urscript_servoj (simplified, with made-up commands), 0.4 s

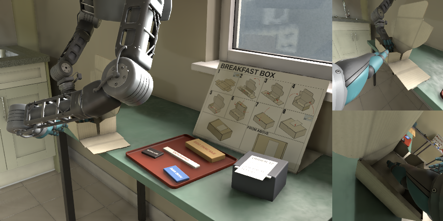R joints -37 55 -25 118 59 -47 -79, 128 -239 802, 3 -11 -99, -20 97 -11, 29, tips 55 104 74, 27 143 97, 4 153 102, -18 145 98. L joints 23 28 -64 83 89 -79 -51, 243 56 845, -63 11 -77, 18 98 -1, 29, tips 56 -104 74, 27 -143 97, 4 -154 102, -18 -145 97. Torso joints 512. Base. Camera 507 1123 1330, -48 -81 -33, -86 51 0
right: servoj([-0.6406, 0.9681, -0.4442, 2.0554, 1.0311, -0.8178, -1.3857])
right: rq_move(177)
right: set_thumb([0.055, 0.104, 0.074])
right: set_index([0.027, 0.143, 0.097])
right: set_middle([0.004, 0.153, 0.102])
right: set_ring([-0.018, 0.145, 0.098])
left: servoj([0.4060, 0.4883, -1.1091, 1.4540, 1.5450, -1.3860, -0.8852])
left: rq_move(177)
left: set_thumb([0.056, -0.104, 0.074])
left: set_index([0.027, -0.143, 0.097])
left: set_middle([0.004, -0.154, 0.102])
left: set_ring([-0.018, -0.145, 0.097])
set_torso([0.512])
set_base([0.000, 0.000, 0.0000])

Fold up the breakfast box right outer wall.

right: servoj([-0.6324, 0.9434, -0.4557, 2.0543, 0.9211, -0.8508, -1.3122])
right: rq_move(217)
right: set_thumb([0.056, 0.104, 0.074])
right: set_index([0.026, 0.143, 0.097])
right: set_middle([0.003, 0.132, 0.120])
left: servoj([0.4125, 0.4379, -1.1044, 1.3605, 1.5935, -1.4260, -0.8737])
left: rq_move(176)
left: set_thumb([0.055, -0.104, 0.075])
left: set_index([0.026, -0.144, 0.097])
left: set_middle([0.004, -0.153, 0.102])
set_base([0.000, 0.000, -0.0001])
